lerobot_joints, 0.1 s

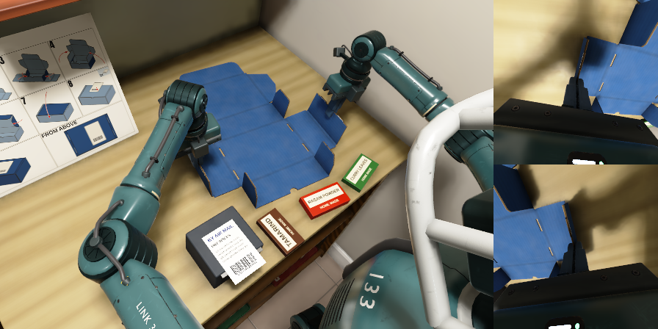R joints 58 44 -46 67 68 -97 14, 553 -363 72, 1 12 -99, -1 -99 -12, 2. L joints 69 11 -66 64 67 -92 46, 559 40 72, 1 -12 -99, -2 -99 12, 2. Torso joints 377. Base. Camera 113 270 758, 45 -39 -80, -50 -85 13
{"right_j1.pos": 58.3, "right_j2.pos": 44.0, "right_j3.pos": -46.1, "right_j4.pos": 66.9, "right_j5.pos": 68.1, "right_j6.pos": -96.7, "right_j7.pos": 13.8, "right_grip.pos": 2, "left_j1.pos": 69.0, "left_j2.pos": 11.1, "left_j3.pos": -66.3, "left_j4.pos": 64.0, "left_j5.pos": 67.3, "left_j6.pos": -92.0, "left_j7.pos": 46.0, "left_grip.pos": 2, "t1.pos": 377.2, "forward.pos": 0.0, "left.pos": 0.0, "turn_left.pos": 0.0}

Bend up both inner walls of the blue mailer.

{"right_j1.pos": 60.1, "right_j2.pos": 43.8, "right_j3.pos": -45.6, "right_j4.pos": 68.0, "right_j5.pos": 68.7, "right_j6.pos": -99.3, "right_j7.pos": 15.2, "right_grip.pos": 0, "left_j1.pos": 70.8, "left_j2.pos": 10.0, "left_j3.pos": -65.6, "left_j4.pos": 63.8, "left_j5.pos": 67.9, "left_j6.pos": -94.1, "left_j7.pos": 46.8, "left_grip.pos": 0, "t1.pos": 377.2, "forward.pos": 0.0, "left.pos": 0.0, "turn_left.pos": 0.0}
